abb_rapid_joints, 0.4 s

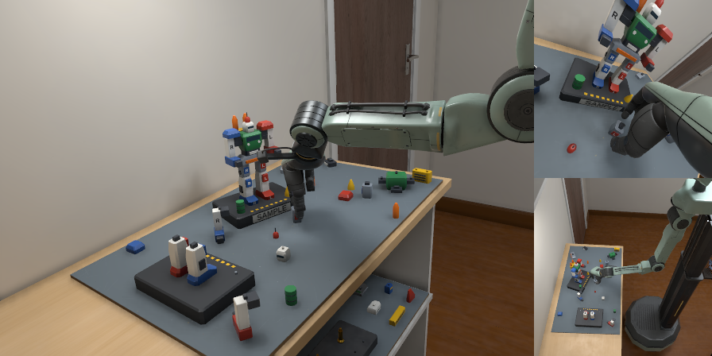R joints -10 3 86 -35 -68 63, 577 -12 49, 3 -4 -100, 70 -71 5, 27, tips 19 25 148, 19 89 150, 8 52 89, -13 48 80. Torso joints 830. Base. Camera 34 723 476, 60 -71 -36, -78 -62 -8
MoveAbsJ [-10.1,2.6,85.9,-34.9,-67.5,63.2], vmax, fine, tool0;
g_MoveTo 26.6;
Set_thumb [19.4,24.9,148.4];
Set_index [19.3,88.9,149.5];
Set_middle [8.2,52.3,89.4];
Set_ring [-13.3,48.4,79.8];
Set_torso [829.7];
Set_base [0.0,0.0,0.0];

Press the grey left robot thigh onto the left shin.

MoveAbsJ [-10.2,2.9,83.2,-35.6,-65.7,65.0], vmax, fine, tool0;
g_MoveTo 19.1;
Set_thumb [19.4,28.9,148.4];
Set_index [19.5,82.5,149.6];
Set_middle [8.2,52.3,89.5];
Set_ring [-13.2,48.4,79.9];
